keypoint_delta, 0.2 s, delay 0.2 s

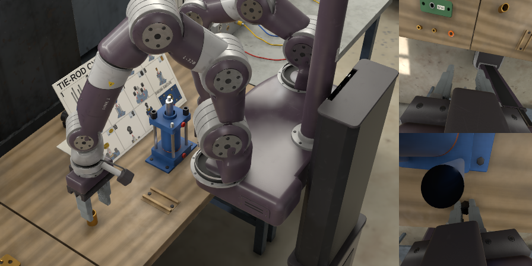R 35 1305 1323, 1 100 0, 33 0 94, 16. L -225 1019 876, 0 100 0, 58 0 82, 46. Base. Camera 1321, 0 67 74, 100 0 0

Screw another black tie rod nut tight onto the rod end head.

R500449500504499515494499485 L500500500500500500500500500 B500500500
